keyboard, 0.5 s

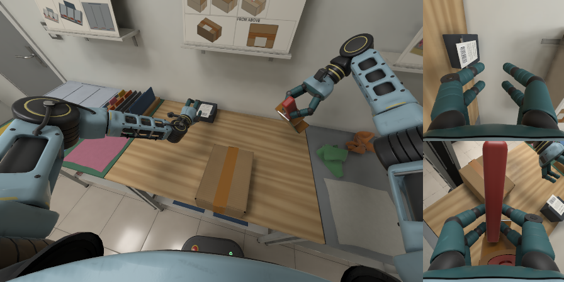R 276 327 390, -61 75 -26, -51 -13 85, 15, tips 19 -16 130, 19 15 130, -19 14 131, -19 -17 131. L -74 442 556, 26 25 93, 6 -97 24, 30, tips 19 23 132, 19 -23 132, -19 -23 131, -19 24 132. Base. Head 6 52. Camera 642, 0 79 62, 100 0 0

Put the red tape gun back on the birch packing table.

R> f25 x15 L> f24
